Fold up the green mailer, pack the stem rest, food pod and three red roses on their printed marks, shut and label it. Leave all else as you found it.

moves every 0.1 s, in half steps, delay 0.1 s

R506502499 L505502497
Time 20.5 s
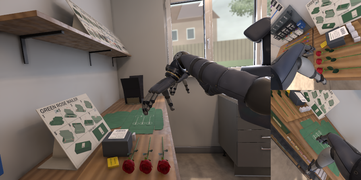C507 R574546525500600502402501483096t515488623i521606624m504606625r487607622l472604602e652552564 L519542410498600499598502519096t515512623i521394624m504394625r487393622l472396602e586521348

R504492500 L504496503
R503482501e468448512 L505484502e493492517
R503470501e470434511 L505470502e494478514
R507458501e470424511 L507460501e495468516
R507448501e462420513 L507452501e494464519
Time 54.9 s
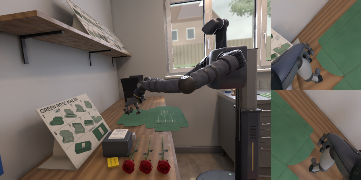C507 R503577628507600500400507496031t516515607i516579608m506544574r490540566l478539559e601543637 L488577521507600498595493469031t515485607i516421607m506456575r490460566l479461560e564524457

R501500497
L500500500
hold
hold
R498524517 L493524483
R494550532 L486550464
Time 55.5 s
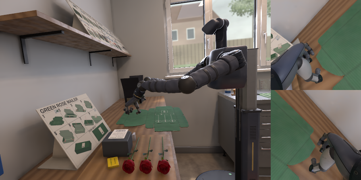C507 R503577628507600500400507496031t516515607i516579608m506544574r490540566l478539559e601543637 L488577521507600498595493469031t515485607i516421607m506456575r490460566l479461560e564525456

R492560536 L483562459
R493556533 L484558465
R496554522 L488554477
R499550512 L494548489
R500538504 L499538498
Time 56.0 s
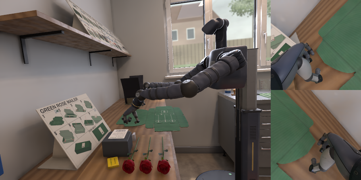C507 R501593636507600500400507496031t516515607i516579608m506544574r490540566l478539559e601545634 L484594512507600498595492469031t515485607i516421607m506456575r490460566l479461560e566531457

R500526500 L501528502
R499514498 L500514500
hold
R502504499 Li500500501
hold
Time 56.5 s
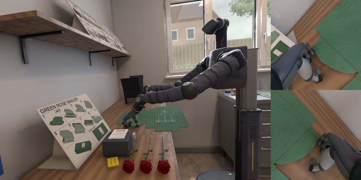C507 R501598636506600500400506497030t516515607i516578607m506544574r490540566l478539559e601545633 L484598513507600498595493469031t515485607i516421607m506456575r490460566l479461560e567532458

hold
R500504496 L500502504
R500504491 L502502508
R499504489 L503502510e496494505
R499504489 L501502511
R499504489i500501501 L501502511i500499501
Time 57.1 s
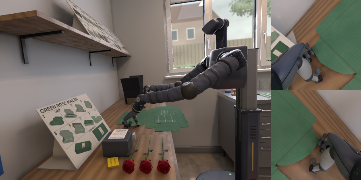C507 R501598634506600500400506497030t516515607i516578607m506544574r490540566l478539559e601546633 L484598514507600498595493469031t515485607i516422607m506456575r490460566l479461560e566532459

R500504487 L501502511
L501502511
Ri500501501
Li500498501
hold
R500504491
R500500491i500501501 L500498509
R500496491 L500494509i500497501
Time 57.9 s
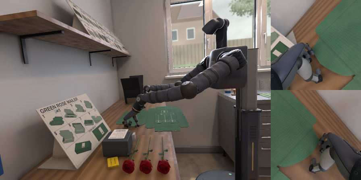C507 R501597634507600500400507498031t516515607i516578608m506544574r490540566l478539559e601546633 L484598514507600498595493470031t515485607i516422608m506456575r490460566l479461560e566532459

R498492492i500501501 L501490511
R497488490 L501486511
R499484489 L503484510
R499484489 L501484511
R498484488 L502484512
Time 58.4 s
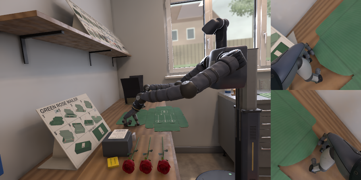C507 R501595634507600500400507498031t516515607i516579609m506544574r490540566l478539559e601545633 L484595515507600497595493470032t515485607i516420608m506456575r490460566l479461560e566531459

R498486488i500500499 L502484512i501500500
R499490489 L502488512i500501500
hold
Li500501499
hold
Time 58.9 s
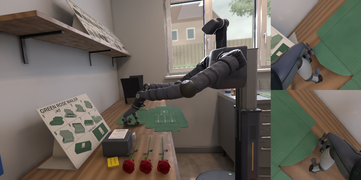C507 R501593633507600500400507498031t516515607i516579608m506544574r490540566l478539559e601545634 L484593515507600497595493470031t515485607i516421608m506456575r490460566l479461560e566530459

R497496490
R497488486i501499499 L503488514
R497480481 L504480521i500501500
R497474472 L504474529
R495472464 L505472536
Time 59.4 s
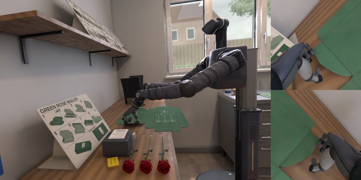C507 R500590632507600500400507498030t516515607i516578607m506544574r490540566l478539559e600545634 L484591516507600497595493471031t515485607i516422607m506456575r490460566l479461560e565529459

R495478460 L507476544
R496488457i500500501 L508484545
R496496457 L508494545
R496504457 L510502545i500499501
R496512457i500501502 L509512543
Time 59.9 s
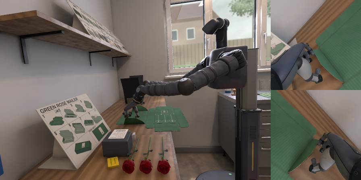C507 R499584622506600500400506497030t516515607i516578606m506544574r490540566l478539559e598545631 L486584526506600498595494470031t515485607i516422606m506456575r490460566l479461560e563527464

R497518459 L507520539i500499502
R497528463i500501503 L507526535
R497534468i500501503 L505532531
R499540473i499502503 L504540525i499499503e499506528
R500546482i499502503 L503544519i499499503
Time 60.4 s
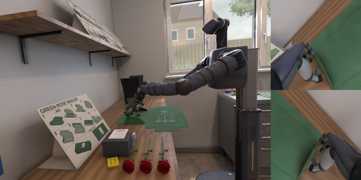C507 R497587611505600499400505496030t516515607i517578607m506544574r490540566l478539559e597547626 L487587537506600499595494469031t515485607i517422606m506456575r490460566l479461560e562529472

R501546488 L500542513
R497532486 L500532513
R501520493i499502501 L501518506
R500508496 L501508502
hold
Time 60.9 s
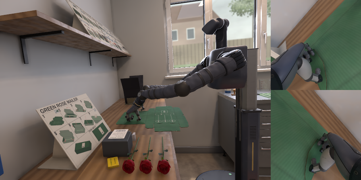C507 R497595609507600500400507497031t516515607i516579608m506544574r490540566l478539559e597548623 L488595540506600498595493469031t515485607i516422608m506456575r490460566l479461560e563531476

R500504500 L500502500i500499500
R501486506i500501500 L499486494
R501468515 L497466486
R502458526 L495458473
R506464533 L496464466
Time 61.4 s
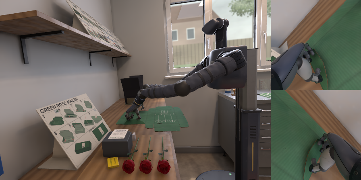C507 R497590611507600500400507497031t516515607i516579608m506544574r490540566l478539559e597547626 L487591537507600498595493469031t515485607i516421608m506456575r490460566l479461560e563529472

R507474539 L495474460
R506482546i500500499 L495482455i500500499
R508484545i500499499 L496484454
R512482541 L498482458i500501499
R518466531 L507466465
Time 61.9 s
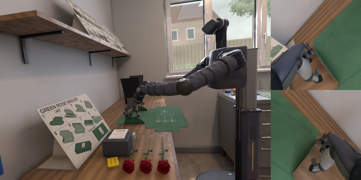C507 R499584623507600500400507496031t516515607i516579608m506544574r490540566l478539559e599545632 L486584526507600498595493469031t515485607i516421607m506456575r490460566l479461560e564527462

R521452523e515486533 L515452472e502476461
R515466510 L511464483
R506488503
R500500500
hold
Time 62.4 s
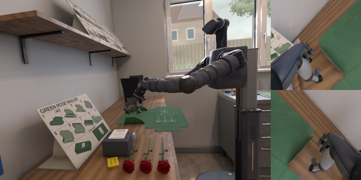C507 R503577627507600500400507496031t516515607i516579607m506544574r490540566l478539559e601543637 L488577521507600498595493469031t515485607i516422607m506456575r490460566l479461560e564524456

hold
hold
Lt501501501i500498501
Lt502510509i500486506m499497511r500500504l500500501
Lt502525512i501467505m498473534r498491528l500500515
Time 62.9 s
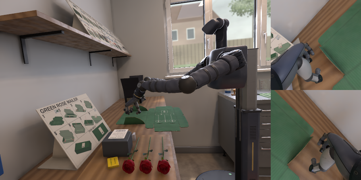C507 R503577627507600500400507496031t516515607i516579607m506544574r490540566l478539559e601543637 L488577521507600498595493469035t516487610i516418610m506456577r490460567l479461560e564524456

Lt500538506i504458500m498435538r495456547l497481540
Lt498541492i505464494m499421521r496424538l492439539
Lt497528488m500443501r496424512l490419511
Lt499514490m500474493r502449491l493436488
Lm500490495r502479490l498469480
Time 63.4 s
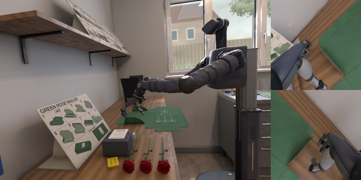C507 R503577627507600500400507496031t516515607i516579607m506544574r490540566l478539559e601543637 L488577521507600498595493469096t515532611i520371608m504377612r485384612l470394599e564524456

Lt500502497r502491495l500490490
R499500498504492503500t501505499i501495500 L513498507501504502500t500493507i501509507m500506507r501508508l503510509
R497500499512480505500 L536496517501512502500t500488510i501512510m500510510r501511509l502512511
R499500498517470507500i500495500 L552494522502520504500i500512510m500512510r500513510l501512510
R498498496518468509500t499500500i500499500 L556492525502522504500t500491505i500512508m500513508r500513508l500511507
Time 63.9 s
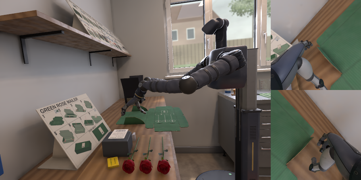C507 R502577627504600506401505487024t517519606i517574608m506544574r490540566l478539559e602542638 L493577523506600498593494463096t515528614i521379615m504379617r488380613l472390598e566525452

R498500496517468507500t500504500i501496499m500500499r500500499l501500499 L553492524502520504500t500494503i500514508m500514508r500512507
R496502497517468507500t500501500i500498500m501500500r500500501l501500500 L553494524502520504500i500514507m500513505r500513505l500505503
R497500499517468507500t500503499i500496499m500500499r500500499 L554496526502522504500t500497502i500512504m500512502r500511502
R497500499517468507500t500509498i501491497m500500497r500500498l500501498 L554494526501522502500t500495503i500504501m500505500r500504501
R498502496516468510500t500501500i500501500m499500500r500500501l500500501 L554496530503522501500t500492504i500504500m500504500r500503500e503498492
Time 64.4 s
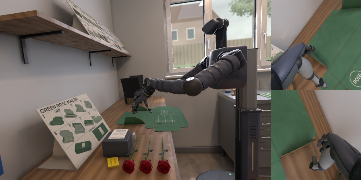C507 R501577627492597523410503457019t516522606i517570607m506544574r490540566l479539559e603542639 L508575530501600499583499445096t515519619i521399625m504398625r487398622l472401605e569526447

R496502493514468513500t500498501m500500501r500500501l500500501 L554502542503522501500t500492504i500501500
R495504491512468514500 L550506553501524502500t500498501
R495506491510470515500 L549512560500526500500t500492502i500505501m500503501
R495508491509470518500 L550514564499526498500t500498500i500501500m500500501
R495508491509468518500 L550512564500524500500t500494501i500499500
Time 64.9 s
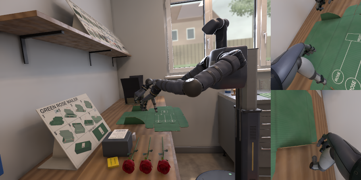C507 R499578625472591530426499432020t516522606i517572607m506544574r490540566l479539560e606543642 L522576544500600500568500427093t515509624i521403626m504402625r488400622l472400605e567528452

R495508491509468518500 L549512563500524500500m500499500
R494506492509468518500 L549512563502526499500i500499500
R493506490508468516500 L549512563502526499500e490504541
R494506489508468516500 L549512563500526500500
R495508491509468518500 L549512563500526500500
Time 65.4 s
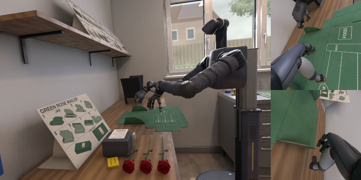C507 R496579621446581524454496411020t516522606i517572607m506544574r490540566l479539560e609545643 L537580564500600500546500411090t515506624i521401625m504401626r488400622l472400605e565531464

R495508494509468518500 L551512563500524500500
R494506492509468518500 L551512563500524500500
R493506490509468518500 L549512563502526499500
R487512493508474516500 L542518555502522499500
R478520498506482511500 L533526541500514500500
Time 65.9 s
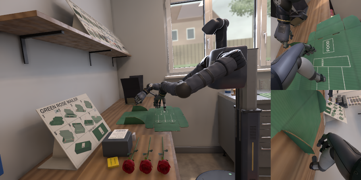C507 R494581619430570513480498402020t516522606i517572607m506544574r490540566l479539560e608546640 L549583580500600500526500403090t515506624i521401625m504401626r488400622l472400605e564534478

R470526502505490504500 L522534529500508500500
R463530503 L514540518
R471526501500498500500t501505500i500496501 L506534508
R487512500 L504516503
Ri501495500 L502504499
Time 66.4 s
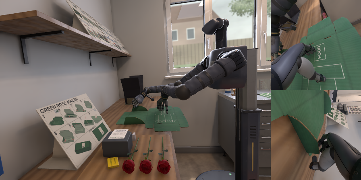C507 R485588620426567510487500401016t517525606i517569608m506544574r490540566l479539560e599545633 L554593586500600500521500402090t515506624i521401625m504401626r488400622l472400605e566538483

Ri500495500 L502502499
Rt500501500i501495500 L501504497
Rt500501500i500495500
Rt500503500i501495500 L501504497
Rt500504500i500495500 L501506497e497496499
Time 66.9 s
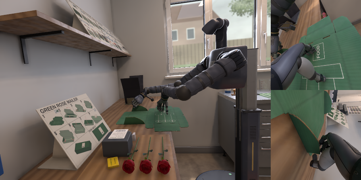C507 R486588620426567510487500401010t517528606i518563608m506544574r490540566l479539560e600545633 L554593585500600500521500402090t515506624i521401625m504400625r488400622l472400605e567538482

Rt500504500i500495500 L501506497
Rt500503500i500495500 L501508497
Rt500503500i501495500
Rt500503500i501495500 L500510496m500501500
Rt500504500i501495500
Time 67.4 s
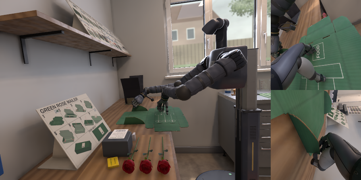C507 R486588620426567510486500401001t517533607i519556608m506544574r490540566l479539560e600545633 L554593585500600501521501402091t515506624i521401625m504400625r488400622l472400605e566538482

L500512496m500502501
Rt500504500 L500512496
Rt500501498i500497498
Rt501508495i501491494m500500498r500500498l500500498 Lm499503501
Rt502513491i503486489m500500497r500500497 Lt499500501
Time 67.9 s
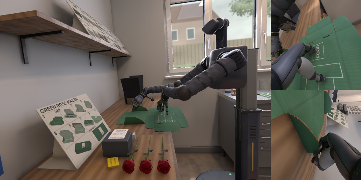C507 R486587620426567510486500401000t517536606i519552608m506543574r490540566l479539560e600545633 L554593585499600501521501402091t515506624i521401625m504399625r488400622l472400605e566538481

Rt502515491i502485489m500500497l501500497
Rt502516491i501484488m500500497r500500497l501501497 Lm500504501
Rm500500497r500500497 Lt500501500
Rm500500497l501500498
Rm500500497r500500497l500500498 Lm500504501
